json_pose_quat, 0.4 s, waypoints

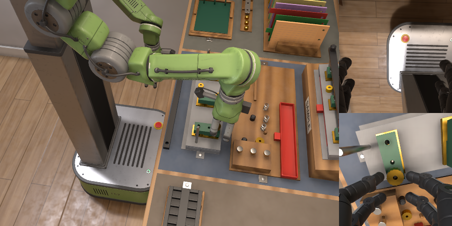R 418 -240 893, -1 0 -100, 19 98 0, 32, tips 18 -24 147, 18 24 146, -18 23 147, -18 -23 147. L 126 179 602, 0 0 -100, 0 -100 0, 126, tips 18 74 147, 18 -74 147, -18 -74 147, -18 74 147. Base. Camera 357 -750 1692, -10 55 -83, 99 17 -1
{"right": {"position": [0.418, -0.240, 0.893], "rotation": [0.003, -0.095, -0.995, -0.001], "gripper": 0.032, "thumb": [0.018, -0.024, 0.147], "index": [0.018, 0.024, 0.146], "middle": [-0.018, 0.023, 0.147], "ring": [-0.018, -0.023, 0.147]}, "left": {"position": [0.126, 0.179, 0.602], "rotation": [0.000, -1.000, 0.000, 0.001], "gripper": 0.126, "thumb": [0.018, 0.074, 0.147], "index": [0.018, -0.074, 0.147], "middle": [-0.018, -0.074, 0.147], "ring": [-0.018, 0.074, 0.147]}, "base": [0.000, 0.000, 0.000]}

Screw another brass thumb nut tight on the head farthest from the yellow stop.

{"right": {"position": [0.414, -0.225, 0.893], "rotation": [0.004, 0.340, -0.941, 0.000], "middle": [-0.018, 0.024, 0.147]}, "left": {"position": [0.126, 0.179, 0.603]}}
